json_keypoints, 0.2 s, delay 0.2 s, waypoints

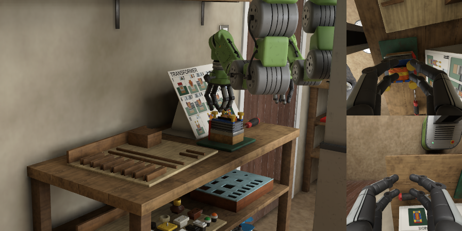R 332 -504 135, 0 0 -100, 0 100 0, 22, tips 18 -19 147, 18 19 147, -18 19 147, -18 -19 146. L 430 -125 148, -1 0 -100, 99 -15 0, 23, tips 19 19 146, 18 -19 146, -18 -19 147, -18 19 147. Base. Camera -513 1476 536, 57 -79 -22, -81 -59 2
{"right": {"points": [332.7, -504.4, 254.6, 332.4, -525.6, 134.6, 332.5, -483.3, 134.6], "thumb": [18.3, -19.1, 146.7], "index": [18.4, 19.2, 146.5], "middle": [-18.4, 19.0, 146.9], "ring": [-18.4, -18.8, 146.4]}, "left": {"points": [431.0, -124.4, 267.8, 451.5, -127.7, 147.7, 409.3, -121.5, 147.9], "thumb": [18.8, 19.3, 146.2], "index": [18.4, -19.4, 146.2], "middle": [-18.4, -19.4, 146.6], "ring": [-18.4, 19.2, 146.5]}, "base": [0.0, 0.0, 0.000]}

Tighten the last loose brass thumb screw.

{"right": {"points": [331.9, -504.6, 254.9, 331.7, -525.7, 134.8, 331.9, -482.6, 135.0], "thumb": [18.3, -19.9, 146.3], "index": [18.4, 19.4, 146.3], "middle": [-18.4, 19.1, 146.6], "ring": [-18.4, -19.9, 146.6]}, "left": {"points": [431.2, -122.2, 267.8, 451.0, -115.2, 147.7, 410.5, -130.0, 147.9], "thumb": [18.8, 19.4, 146.2], "index": [18.4, -19.4, 146.1], "middle": [-18.4, -19.3, 146.3], "ring": [-18.4, 19.3, 146.5]}, "base": [0.0, -0.3, 0.000]}
